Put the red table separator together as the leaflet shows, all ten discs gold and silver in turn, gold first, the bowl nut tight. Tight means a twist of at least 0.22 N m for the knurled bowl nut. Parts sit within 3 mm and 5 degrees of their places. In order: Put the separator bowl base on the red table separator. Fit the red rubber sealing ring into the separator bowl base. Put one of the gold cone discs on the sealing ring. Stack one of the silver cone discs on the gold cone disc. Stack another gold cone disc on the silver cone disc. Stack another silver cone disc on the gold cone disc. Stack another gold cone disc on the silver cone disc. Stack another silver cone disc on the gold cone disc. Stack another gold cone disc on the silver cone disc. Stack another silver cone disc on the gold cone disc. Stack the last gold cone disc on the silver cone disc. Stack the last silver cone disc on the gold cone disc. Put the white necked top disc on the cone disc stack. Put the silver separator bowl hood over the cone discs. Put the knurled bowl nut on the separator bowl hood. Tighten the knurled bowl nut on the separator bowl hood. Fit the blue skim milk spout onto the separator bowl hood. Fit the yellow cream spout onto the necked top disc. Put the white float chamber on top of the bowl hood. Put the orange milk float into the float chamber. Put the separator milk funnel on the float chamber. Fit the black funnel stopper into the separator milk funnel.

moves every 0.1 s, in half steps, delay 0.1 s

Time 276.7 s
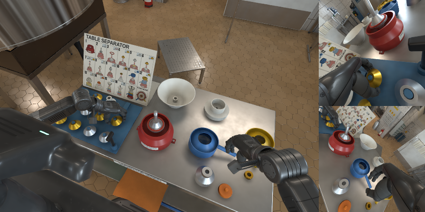C553 R565655312500600501488499599026t515526624i524567625m507567625r490541566l479540559e582611212 L448697378500600500407500462054t515489625i524419625m506419625r490460566l479461559e357658334

Lt500499500i500499500m500499500r500500501l500500501
Lr500500501
hold
hold
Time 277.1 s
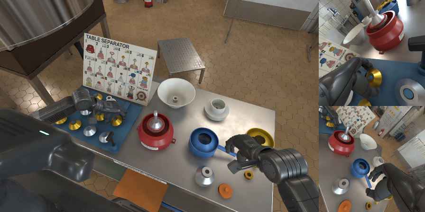C553 R565655312500600501488499599026t515526624i524567625m507567625r490541566l479540559e582611212 L448697378500600500407500462054t515488625i524419625m506419625r490460566l479461560e357658334

Lt500505500i500494500m500494500
Lt500507500i500492500m500493500
Li500494500m500494500
hold
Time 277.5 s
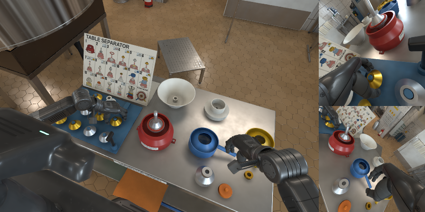C553 R565655312500600501488499599026t515526624i524567625m507567625r490541566l479540559e582611212 L448697378500600500407500462066t515493625i524412625m506413625r490460566l479461560e357658334

hold
hold
L498476501
L500456500
L500450500
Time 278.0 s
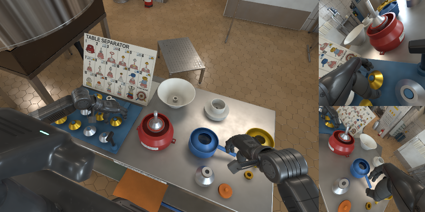C553 R565655312500600501488499599026t515526624i524567625m507567625r490541566l479540559e582611212 L448694378500600500407500462069t515495625i524411625m506411625r490460566l479461560e357658334

L499458498
L498474501
hold
hold
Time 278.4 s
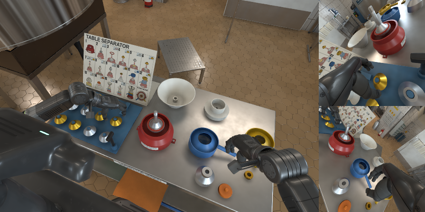C553 R565655312500600501488499599026t515526624i524567625m507567625r490541566l479540559e582611212 L448687377500600500407500462069t515495625i524411625m506411625r490460566l479461560e357655336

hold
L500512500
L500526500
L498534501
L498534501
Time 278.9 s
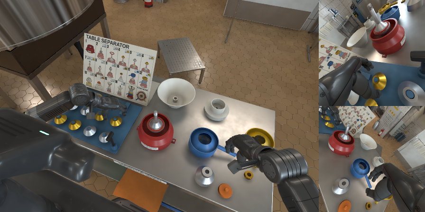C553 R565655312500600501488499599026t515526624i524567625m507567625r490541566l479540559e582611212 L448690378500600500407500463069t515495625i524411625m506411625r490460566l479461560e357656336

L498532501500502500500
L499526498
L500514500
hold
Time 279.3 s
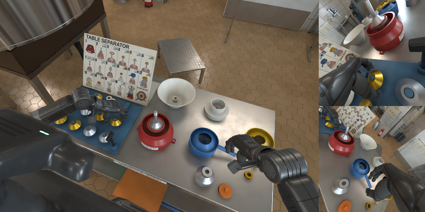C553 R565655312500600501488499599026t515526624i524567625m507567625r490541566l479540559e582611212 L448697378500600500407500463069t515495625i524411625m506411625r490460566l479461560e357658334

hold
hold
Lt500496500i500505500m500505500
L497496499
Lt500496500i500505500m500505500
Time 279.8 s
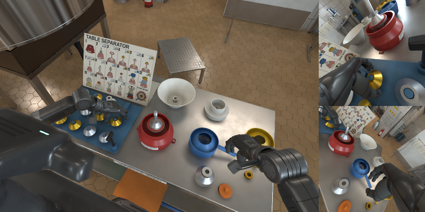C553 R565655312500600501488499599026t515526624i524567625m507567625r490541566l479540559e582611212 L448697378500600500407500463064t515493625i524414625m506414625r490460566l479461560e357658334

Lt500497500i500503500m500504500
Lt500497500
Lt500501500i500501500m500501500
Lt500498500i500502500m500501500r500500499l500500499
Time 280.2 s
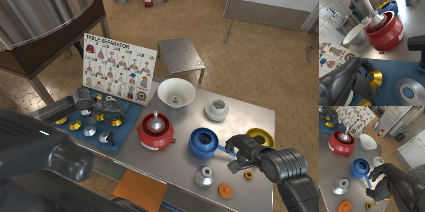C553 R565655312500600501488499599026t515526624i524567625m507567625r490541566l479540559e582611212 L448697378500600500407500463057t515490625i524418625m506419625r490460566l479461560e357658334

Lr500500498l500500498
Lr500500497
Li500502500m500501500r500499498l501500498
Lt500497500m500502500
hold
Lr500500499
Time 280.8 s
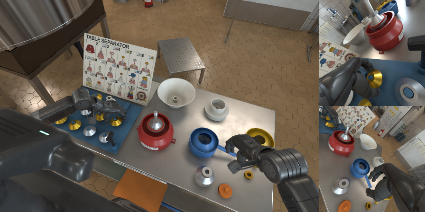C553 R565655312500600501488499599026t515526624i524567625m507567625r490541566l479540559e582611212 L448697378500600500407500463056t515490625i524419626m506419625r490459563l479461557e357658334

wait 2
Lt500498500i500501500m500501500
Lt501500500i500499500m500500501
Lt500501500m500499500
Lt500502500i500498500m500498500
Lt500503500i500497500m500497499
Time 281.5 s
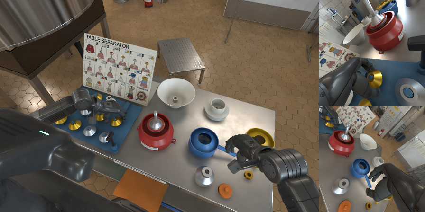C553 R565655312500600501488499599026t515526624i524567625m507567625r490541566l479540559e582611212 L448697378500600500407500463057t515491625i524418626m506419626r490459562l479461557e357658334

Lt500503500i500497500m500497500
Lt500505500i500494500m500493500r500500502l500500501
Lt500502500l500500502
Li500497500r500500502
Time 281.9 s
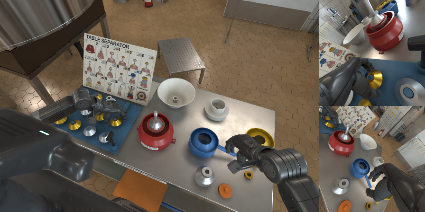C553 R565655312500600501488499599026t515526624i524567625m507567625r490541566l479540559e582611212 L448697378500600500407500463065t515494625i524414626m506415626r490460563l479461557e357658334

Lr500500502l500500502
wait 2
L500500500t500496500i500504500m500505500
hold
Li500504500m500505500
